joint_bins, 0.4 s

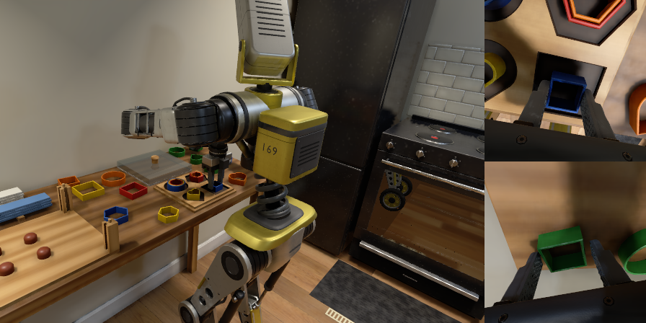R joints 58 31 -53 52 -120 67 -7, 633 -293 25, 33 11 -94, -32 95 0, 62. L joints 75 0 -103 105 72 -82 111, 266 -73 33, 0 0 -100, 6 -100 0, 39. Torso joints 417. Base. Camera -483 687 588, 59 -71 -39, -74 -67 10

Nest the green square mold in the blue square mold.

128 128 128 128 128 128 128 102 128 129 128 128 128 128 128 126 128 128 128 128
